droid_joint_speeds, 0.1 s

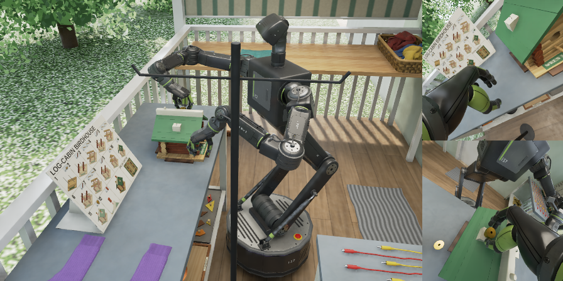R joints 101 39 -95 81 135 -101 -98, 430 -175 198, -1 0 -100, -82 57 1, 31, tips 14 24 124, 24 70 125, 7 70 125, -10 40 66, -21 39 60. L joints 69 50 -64 121 61 -75 33, 462 132 131, 3 3 -100, -84 54 -1, 37, tips 15 -21 124, 24 -73 125, 7 -73 125, -10 -40 66, -21 -39 60. Torso joints 386. Base. Camera 881 1273 942, -32 -79 -53, -92 39 -3

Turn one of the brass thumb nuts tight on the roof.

[0.00, 0.00, 0.00, 0.00, 0.00, 0.00, 0.00, 0.71, 0.006, 0.050, 0.000, -0.002, -0.053, -0.003, 0.000, -0.050, 0.000, 0.000, 0.000, 0.000, 0.000, 0.000, 0.000, 0.00, 0.00, 0.00, 0.00, 0.00, 0.00, 0.00, 0.61, 0.000, 0.000, 0.000, 0.000, 0.000, 0.000, 0.000, 0.000, 0.000, 0.000, 0.000, 0.000, 0.000, 0.000, 0.000, 0.000, 0.000, 0.000, 0.00]
